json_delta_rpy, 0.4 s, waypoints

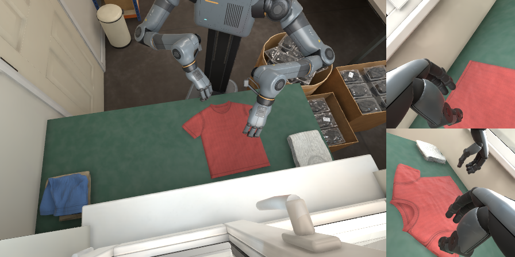R 437 15 173, 3 5 -100, 49 87 6, 38, tips 17 20 123, 26 75 124, 6 75 124, -15 75 121. L 547 260 189, 0 0 -100, -100 -3 0, 37, tips 17 -20 123, 26 -73 125, 6 -74 124, -15 -74 121. Base. Camera 940 134 974, -36 -11 -93, -33 94 1

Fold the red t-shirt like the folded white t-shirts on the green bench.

{"right": {"position": {"x": 1.8, "y": 16.8, "z": -18.7}, "rotation": {"roll": 0.6, "pitch": -0.3, "yaw": -0.9}, "thumb": {"thumb_x": 0.2, "thumb_y": -0.7, "thumb_z": -0.1}, "index": {"index_x": 0.0, "index_y": -0.6, "index_z": 0.0}, "middle": {"middle_x": 0.0, "middle_y": -0.9, "middle_z": 0.0}, "ring": {"ring_x": 0.0, "ring_y": -0.7, "ring_z": 0.0}}, "left": {"position": {"x": 68.6, "y": -5.9, "z": -20.8}, "rotation": {"roll": -0.1, "pitch": 0.3, "yaw": 5.7}, "thumb": {"thumb_x": 0.2, "thumb_y": 0.7, "thumb_z": -0.1}, "index": {"index_x": 0.0, "index_y": 0.1, "index_z": -0.1}, "middle": {"middle_x": 0.0, "middle_y": 0.2, "middle_z": 0.1}, "ring": {"ring_x": -0.1, "ring_y": 0.3, "ring_z": 0.0}}}
